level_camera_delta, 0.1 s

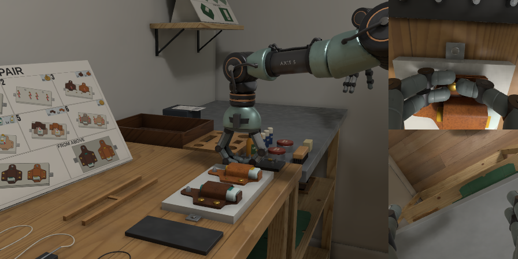R 585 173 1430, 0 100 0, -78 0 -63, 126, tips 0 -75 146, 12 74 147, -12 74 147. L 111 301 924, 0 100 0, 90 0 -44, 3, tips 0 11 130, 12 -6 130, -12 -11 131. Base. Camera 326, 0 22 97, 100 0 0

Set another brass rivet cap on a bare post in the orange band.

R500500500 L500502500500500500497t500498498i500500500m500505497 B500500500
